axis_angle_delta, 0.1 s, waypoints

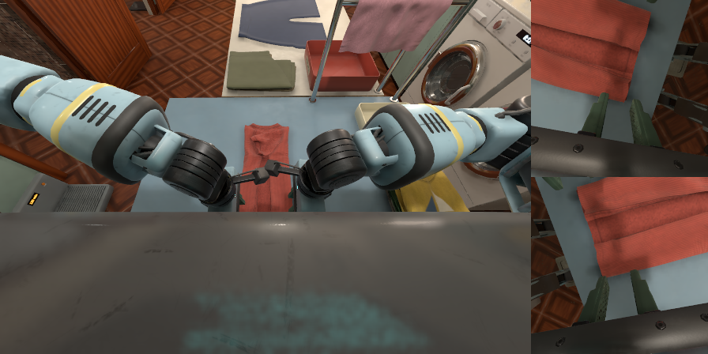R 312 -71 884, 1 16 -99, 100 -3 1, 31. L 295 64 882, 0 -18 -98, -100 -3 0, 31. Base. Head 0 63. Camera 166 0 1317, 45 0 -89, 0 -100 0

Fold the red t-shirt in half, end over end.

right position: -1.7 0.9 -0.8; rotation: 0.00 0.24 0.97 2.1
left position: -0.2 -0.7 -0.5; rotation: 0.00 0.00 -1.00 2.0
base: 0.0 0.0 0.0
head: 0.2 -0.1
